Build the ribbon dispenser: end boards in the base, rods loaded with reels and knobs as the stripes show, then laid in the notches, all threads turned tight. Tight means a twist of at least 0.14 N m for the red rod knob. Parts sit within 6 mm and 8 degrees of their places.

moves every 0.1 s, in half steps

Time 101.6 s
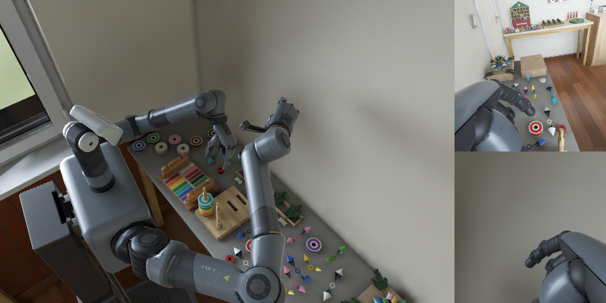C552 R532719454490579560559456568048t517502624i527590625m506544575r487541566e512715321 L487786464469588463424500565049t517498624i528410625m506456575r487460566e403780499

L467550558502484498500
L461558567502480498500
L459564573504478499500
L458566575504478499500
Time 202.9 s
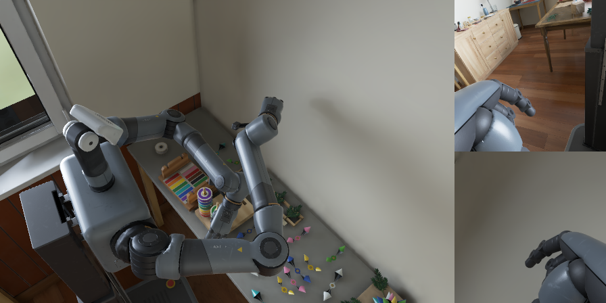C552 R531744478514590541528456585048t517502624i527590625m506544575r487540566e519730348 L480809404465593508522500598048t517498624i527410625m506456574r487460566e445762488

hold
hold
hold
hold
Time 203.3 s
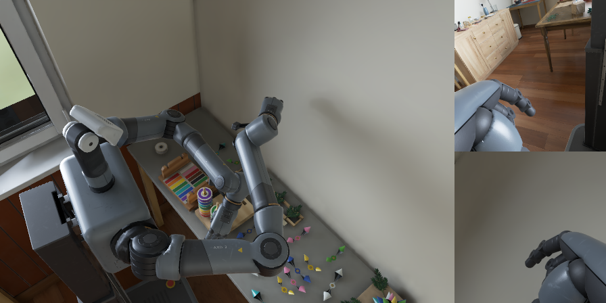C552 R531743478514590541528456585048t517502624i527590625m506544575r487540566e519730348 L480809403465593508521499598048t517498624i527410625m506456574r487460566e444762488

L488500524
L478500549500500498500
L467500572
L461500585498500498500
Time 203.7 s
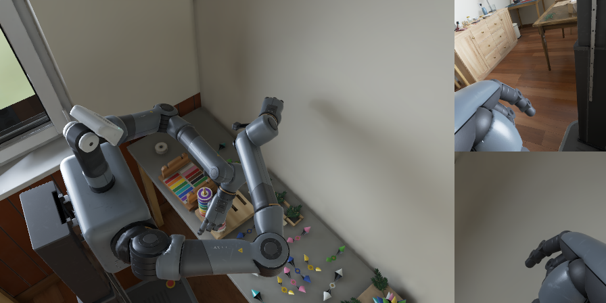C552 R531743477514590542528456585048t517502624i527590625m506544575r487540566e519730348 L474809415467594508521499598048t517498624i527410625m506456574r487460566e438762495

L458498593499500496500
L457498595499500496500
L457500595
L457502595500500498500e422466545
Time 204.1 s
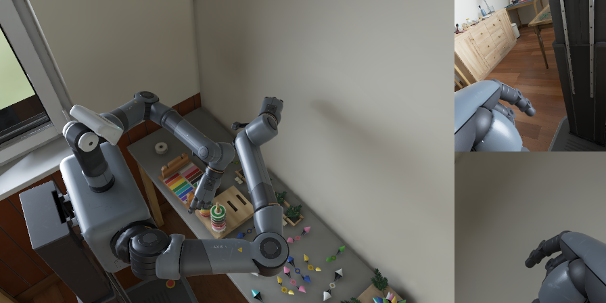C552 R531743478514590541528456585048t517502624i527590625m506544575r487540566e519730348 L465809437470595507521500598048t517498624i527410625m506456574r487460566e420758508

L458502593500500498500
L458506593500500498500
L458514593500500498500
L460522591500500498500
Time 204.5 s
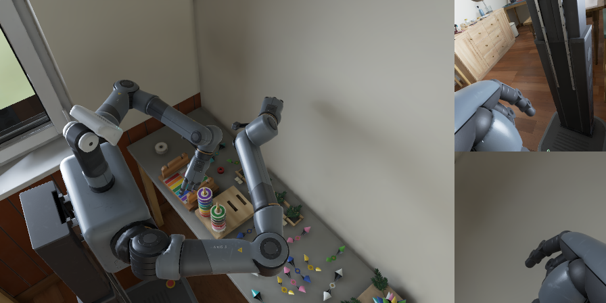C552 R531743478514590541528456585048t517502624i527590625m506544575r487540566e519730348 L456811457472596506521500598048t517498624i527410625m506456574r487460566e402751515

L460530589500500498500
L460536587500500498500
L462538589500500498500
L460538587500500498500
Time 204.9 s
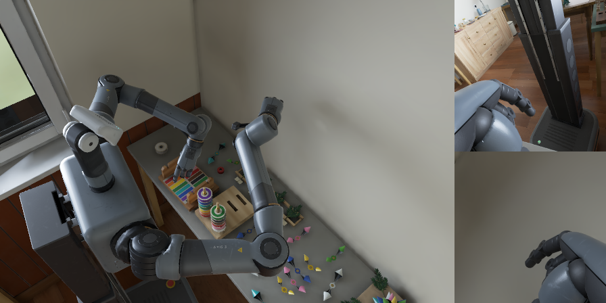C552 R531743478514590541528456585048t517502624i527590625m506544575r487540566e519730348 L448819477474597506520500598048t517498624i527410625m506456574r487460566e389745516

L460540589501500496500e462474500
L460540589501500496500
L460538587500500498500
L460538587500500498500
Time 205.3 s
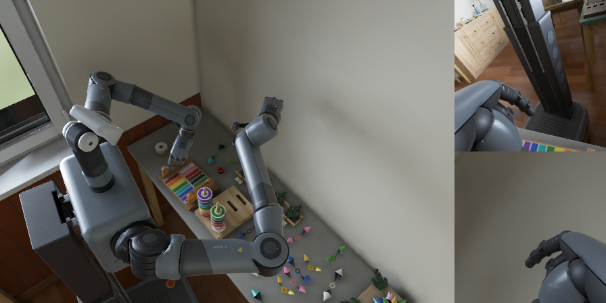C552 R531743478514590541528456585048t517502624i527590625m506544575r487540566e519730348 L440827495477597505520500598048t517498624i527410625m506456574r487460566e382742516

L460538589501500496500
L460538589501500496500
L460538589500500498500
L460538587500500498500
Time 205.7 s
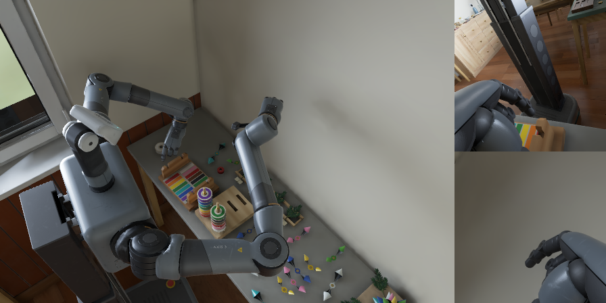C552 R530743478514590541528456585048t517502624i527590625m506544575r487540566e519730348 L431837517479598504520500598048t517498624i527410625m506456574r487460566e379743515

L460538587501500496500
L461538585501500496500
L460538587501500496500e518524499
L463540583e529532498
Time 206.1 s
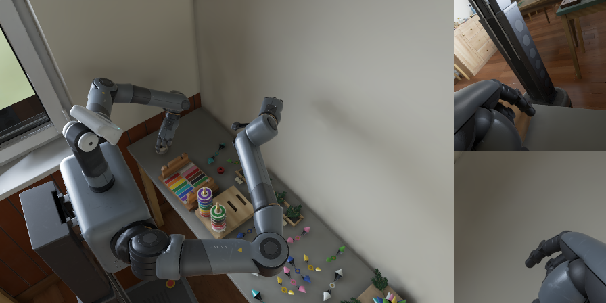C552 R531743478514590541528456585048t517502624i527590625m506544575r487540566e519730348 L423844534482598504519500598048t517498624i527410625m506456574r487460566e382748515

L471548570500500498500e537542494
L478556553
L487556532
L496550514
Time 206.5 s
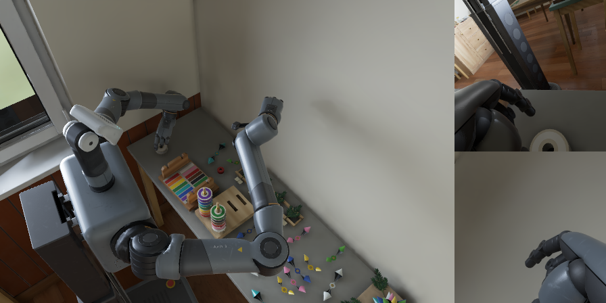C552 R531743478514590541528456585048t517502624i527590625m506544575r487540566e519730348 L418857547483599503519500598048t517498624i527410625m506456574r487460566e391759513

L499530504
hold
hold
hold
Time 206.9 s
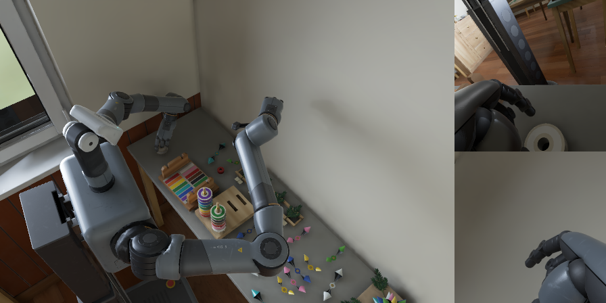C552 R531743478514590541528456585048t517502624i527590625m506544575r487540566e519730348 L418860547483598504519500598048t517498624i527410625m506456574r487460566e394762511

L500508500
L500518500t500498500i500502500
L500524498t500495500i500504500
L502526498
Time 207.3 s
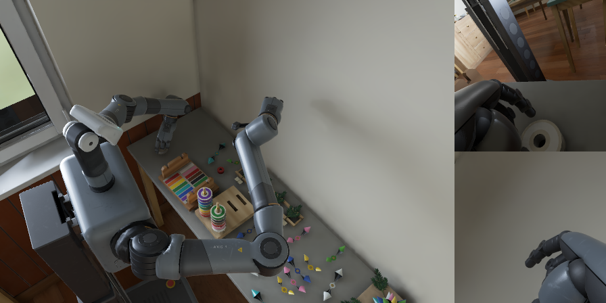C552 R531743478514590541528456585048t517502624i527590625m506544575r487540566e519730348 L418864547483598504519500598044t517495624i527413625m506456574r487460566e396764510

L502524500t500496500i500504500
L500520502t500496500i500504500
Li500504500
Lt499497500i499504500
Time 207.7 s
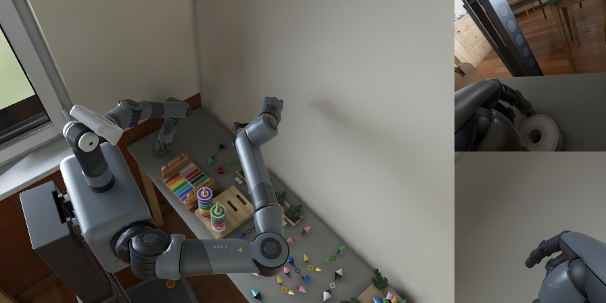C552 R531743478514590541528456585048t517502624i527590625m506544575r487540566e519730348 L418867547483598504519500598038t517492624i527417625m506456574r487460566e402768508

L500500500t499497500i499505500
Lt500501500i500501500
Lt501494500i500507499m500500499r500500499
Lt501486499i499514498m500500497r500500497
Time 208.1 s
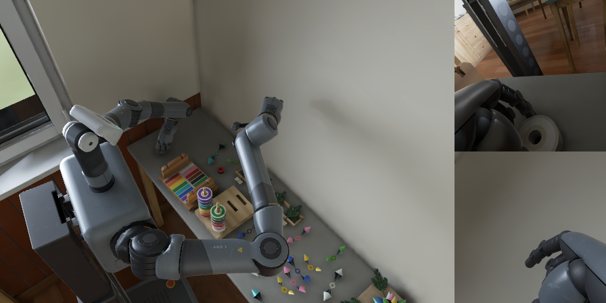C552 R531743478514590541528456585048t517502624i527590625m506544575r487540566e519730348 L418867547483598504519499598036t517491624i527420625m506456574r487460566e402768508

L500496500t501480498i498518497
L500472500500500498500m500500497r500500497
L498444498t502479497i498520496m500500497r500500497
L498420498t503479498m500500497r500500497
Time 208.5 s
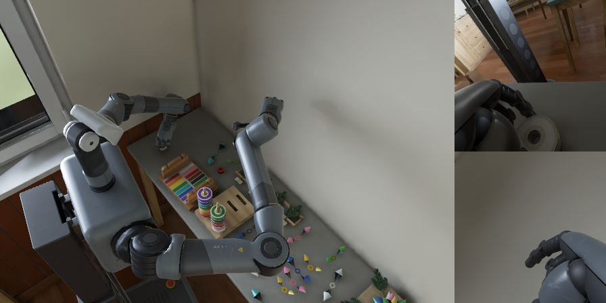C552 R531744478514590541528456585048t517502624i527590625m506544575r487540566e519730348 L418859547484599504520499598034t515489623i527420625m506456570r487460562e394763511

R496498499 L503408496t504479498m500500497r500500497e448430524
R500500498 L521412485m500500497r500500497
L538424473498498502500
L557442460m500500497r500499498
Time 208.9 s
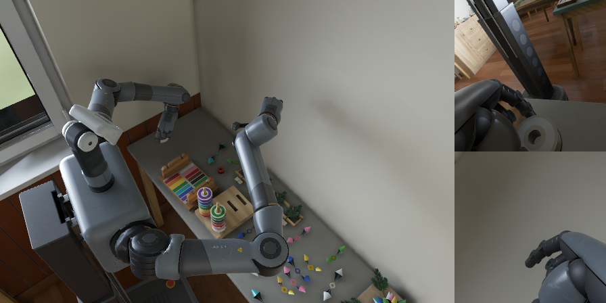C552 R530744478514590541528456585048t517502624i527590625m506544575r487540566e519730348 L423841543483598504519499598034t516489624i527421625m506456566r487460559e385749515

L570456450500496500500
L579464443
L582466440498496500500m500499498r500499499
L582468440498496500500e530496505
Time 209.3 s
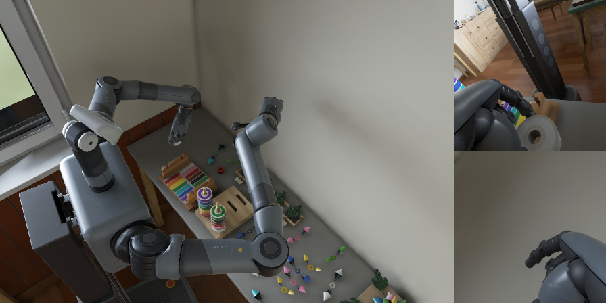C552 R531744478514590541528456585048t517502624i527590625m506544575r487540566e519730348 L439834532483599504517499599034t516489624i527421625m506456564r487459557e387747516

L580468439500496500500
L576468437500496500500
R500498500 L571466430498496500500t504479497r500499499
R498498502 L559466420498496498500
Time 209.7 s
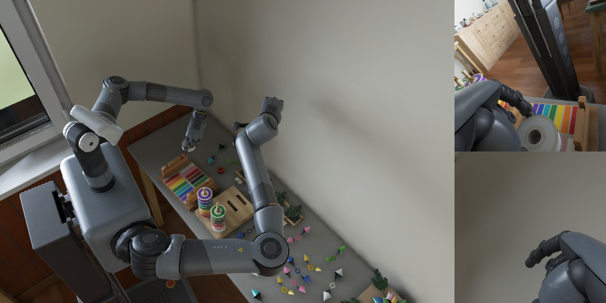C552 R531743478514590541528456585048t517502624i527590625m506544575r487540566e519730348 L455826517483598503514500599035t516489624i527421625m506455563r487458557e393747516

L548464412500496498500
L538466409500496500500
L539466407498494500500e516496500
L539466407e518494501
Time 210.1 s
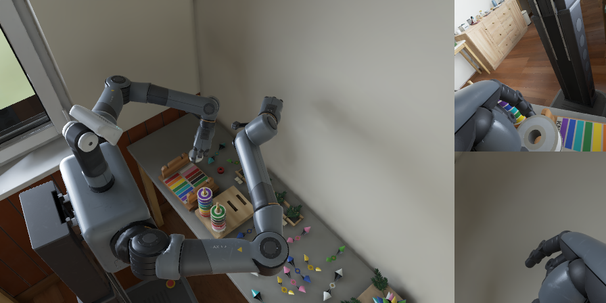C552 R530743478514590541528456585048t517502624i527590625m506544575r487540566e519730348 L466818494483599502510500600035t517489624i527420625m506455563r486457556e396746516

L539466405498496500500
R500502498 L537466404500496500500
R500500498 L537466406500496500500
L537464404498496500500
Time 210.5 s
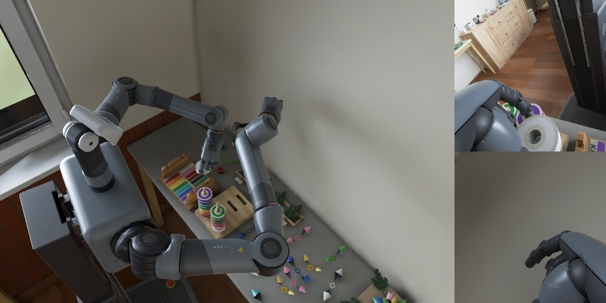C552 R530744478514590541528456585048t517502624i527590625m506544575r487540566e519730348 L474810473482598502507500600035t517489624i527420625m506455563r486457556e402748515

L537464404498496500500
L537466406500496498500e550506489
L537468406500496498500e555504486
L537470406498496500500e557508482
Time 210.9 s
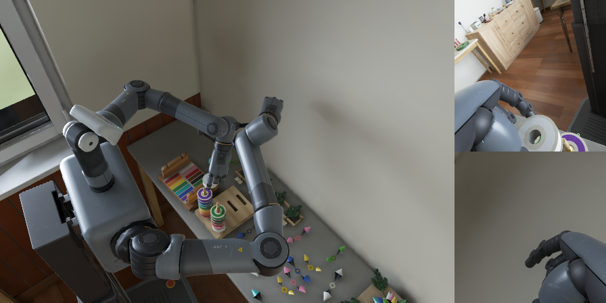C552 R531743478514590541528456585048t517502624i527590625m506544575r487540566e519730348 L482803452483598501504499600035t517489624i527420625m506455563r486457556e413749513

L534476412498496500500
L527498429
L520522450
L510542473
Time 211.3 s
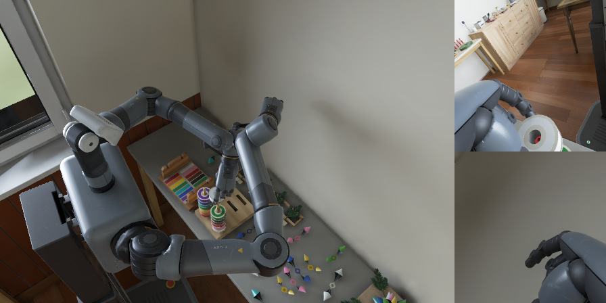C552 R531743477514590541528456585048t517502624i527590625m506544575r487540566e519730348 L487804438482598501503500600035t517489624i527420625m506455563r486457556e424753508

L503548490500498498500
L500532498
hold
hold
hold
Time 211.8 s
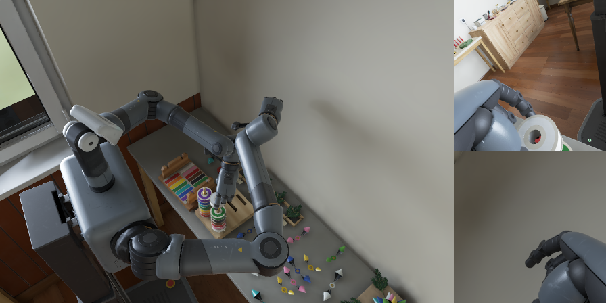C552 R530743478514590541528456585048t517502624i527590625m506544575r487540566e519730348 L487810437483599501502500600035t517489624i527420625m506455563r486457556e424756507

L500508500
L500516500
L498526500
L498534500
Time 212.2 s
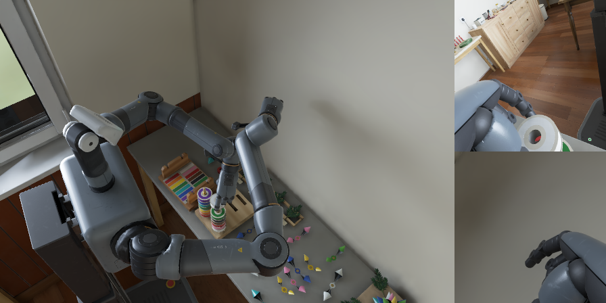C552 R531744478514590541528456585048t517502624i527590625m506544575r487540566e519730348 L487813437483599501502500600035t517489624i527420625m506455563r486457556e424758506

L498540498
L500540498
L500540500
L500538502t503484499i499515498e503508494
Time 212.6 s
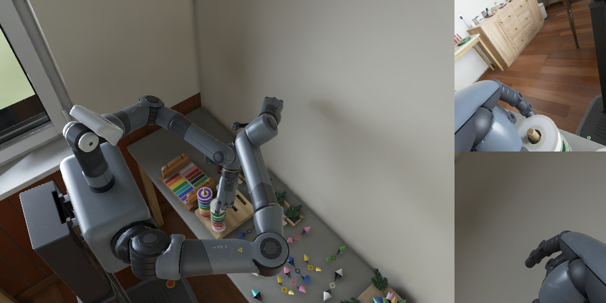C552 R531744478514590541528456585048t517502624i527590625m506544575r487540566e519730348 L487822437483599501502500600035t517489624i527420625m506455563r486457556e424761504

L500530500t501495500i500505500
L500520500500500500500t500501500i500499500
L498512500t500501500i500499500
Lt500501500i500499500
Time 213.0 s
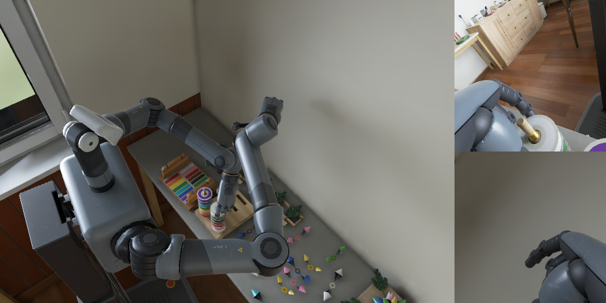C552 R531744478514590541528456585048t517502624i527590625m506544575r487540566e519730348 L487828437483598501502500600038t517491624i527418625m506455563r486457556e424763503

Lt500502500i500498500
Lt500505500i501494500m500500502r500501502
Lt500507500i501492500m500500506r500501505
Lt500505500m500502507r500502508
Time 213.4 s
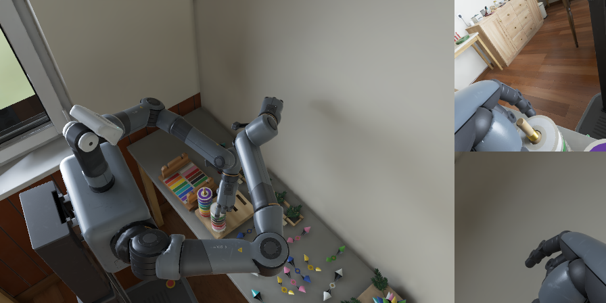C552 R531744478514590541528456585048t517502624i527590625m506544575r487540566e519730348 L487827437483598501502500600045t517496624i527413625m506455565r487458558e424763503

Lt500502500m500501507
L500496500m500500506r500501505
L500474500r500500503
L500450502
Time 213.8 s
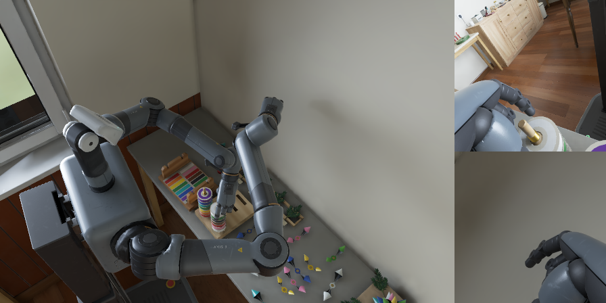C552 R531744478514590541528456585048t517502624i527590625m506544575r487540566e519730348 L487825437483599501502500600048t517498624i528410625m506456574r487460565e424762504

L499434508500498500500m500500501r500500501
L500428516500496500500
L500442540500490498500
L499462562501484496500
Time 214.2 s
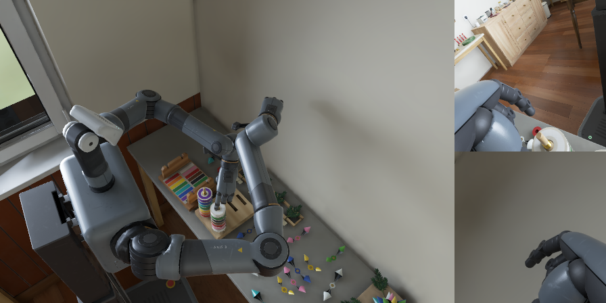C552 R531743477514590542528456585048t517502624i527590625m506544575r487540566e519730348 L488811442484599500498499600048t517498624i528410625m506456574r487460566e421756508

L498482583503478496500
L498496595503474494500e441472525
L497504601501474494500e442474522
L497502597501476494500
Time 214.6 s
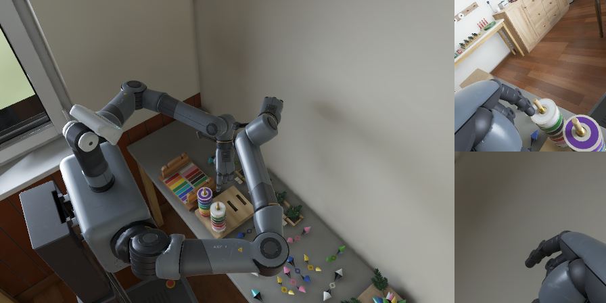C552 R530743478514590541528456585048t517502624i527590625m506544575r487540566e519730348 L487809462488599499480499598048t517498624i528410625m506456575r487460566e408750514

L498502581503480494500
L501502563503484496500
L501500535500490498500
hold
